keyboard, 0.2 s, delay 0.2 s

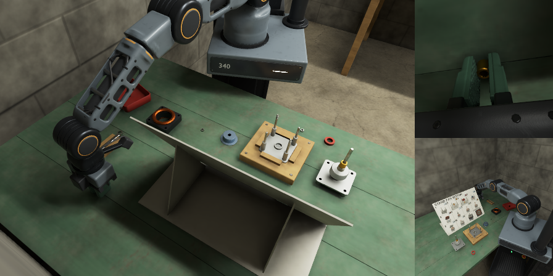R -261 645 409, -1 100 0, 84 0 -55, 14. Base. Camera 1465, 1 74 67, 100 -1 0

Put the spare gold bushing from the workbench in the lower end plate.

> d17 r19 w28 x14
